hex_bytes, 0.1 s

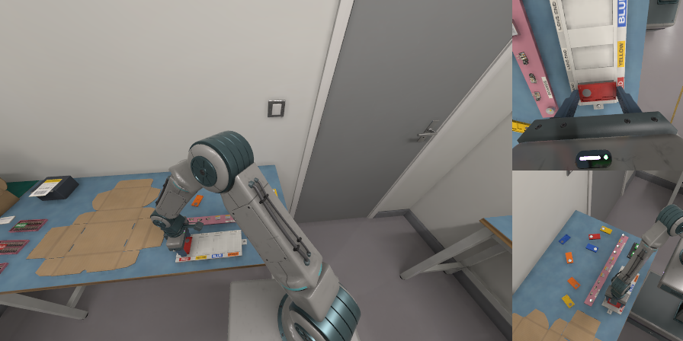R -288 695 306, -1 100 0, 10 0 -100, 69. Base. Camera 734, 0 68 73, 100 0 0

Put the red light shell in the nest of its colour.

8027FE809800800800653800800800
